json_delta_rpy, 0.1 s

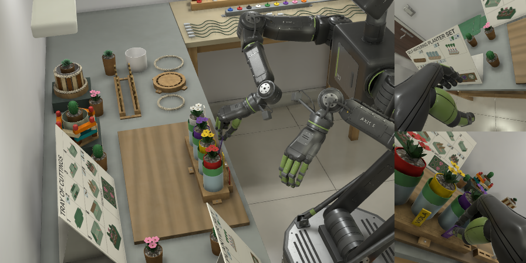R 522 5 121, 29 -5 -96, 95 -11 30, 0, tips 15 40 125, 16 54 126, 6 45 64, -10 43 57, -22 41 52. L 410 402 265, 1 0 -100, -86 -50 0, 66, tips 15 -6 125, 21 -87 126, 4 -88 126, -12 -88 122, -27 -89 109. Base. Camera 873 1548 1301, -14 -80 -59, -98 20 -4

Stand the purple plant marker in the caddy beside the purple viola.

{"right": {"position": {"x": 1.5, "y": -1.4, "z": -1.5}, "rotation": {"roll": 0.6, "pitch": -0.9, "yaw": 0.2}}}
